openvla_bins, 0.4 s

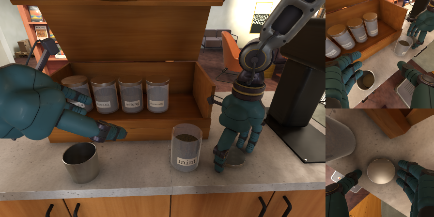R 246 159 636, 1 85 52, 71 -37 60, 127, tips 0 -79 232, 37 76 235, 0 76 235, -37 76 235. L -175 32 460, 40 24 88, 83 32 -46, 126, tips 0 78 232, 37 -76 235, 0 -76 235, -37 -76 234. Camera 487, 0 -86 -51

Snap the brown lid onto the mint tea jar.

128 128 128 128 128 128 122 128 135 128 128 116 128 128 116 128 128 116 128 128 128 128 128 128 128 160 128 128 128 128 128 128 128 128 128 128 128 128
